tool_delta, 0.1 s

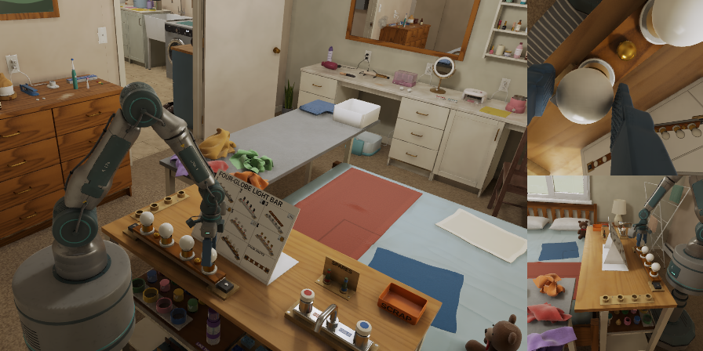R -119 959 1218, 1 100 0, 9 0 100, 65. Base. Camera 1863, 3 46 89, 100 -7 0

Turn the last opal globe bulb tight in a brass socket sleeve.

R515495500500501438500 B500500500
